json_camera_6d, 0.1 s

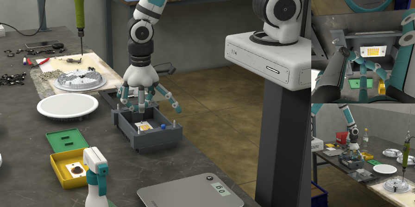R -43 20 1583, 1 92 39, -56 33 -76, 7, tips 0 -10 132, 110 -36 130, 8 10 132, -7 10 132, -111 -36 130. Camera 716, 0 -92 -39
{"arm": {"position": [-0.043, 0.020, 1.583], "rotation": [0.831, 0.213, -0.514, -0.556, 0.327, -0.764], "gripper": 0.007, "thumb": [0.000, -0.010, 0.132], "index": [0.110, -0.036, 0.130], "middle": [0.008, 0.010, 0.132], "ring": [-0.007, 0.010, 0.132], "little": [-0.111, -0.036, 0.130]}}

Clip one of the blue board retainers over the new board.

{"arm": {"position": [-0.044, 0.041, 1.593], "rotation": [0.831, 0.220, -0.511, -0.556, 0.325, -0.765], "gripper": 0.008, "thumb": [0.000, 0.013, 0.108], "index": [0.112, -0.036, 0.129], "middle": [-0.006, -0.009, 0.110], "ring": [0.007, -0.010, 0.109], "little": [-0.112, -0.036, 0.129]}}
